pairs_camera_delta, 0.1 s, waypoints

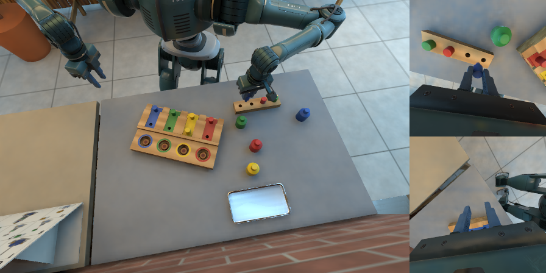R -394 -211 703, 3 38 92, 25 -90 37, 32. L 170 -163 742, -2 26 96, -96 26 -9, 22. Base. Camera 728, -3 -39 -92

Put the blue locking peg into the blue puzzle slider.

R: position x=+0 y=+0 z=+0 rotation rx=-0.2 ry=-0.4 rz=+0.1 | L: position x=-73 y=+11 z=-18 rotation rx=+0.0 ry=-0.2 rz=+0.1 grip=-8 | base forward=+0 left=+0 turn_left=+0.0
